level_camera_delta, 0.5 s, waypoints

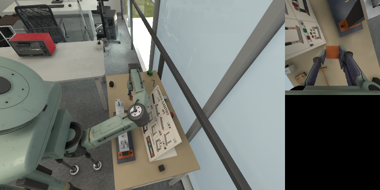R -43 806 673, -2 98 -19, -99 2 17, 36. Base. Camera 939, 3 76 65, 100 -4 0

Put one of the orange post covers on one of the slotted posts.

R459420455502569503492
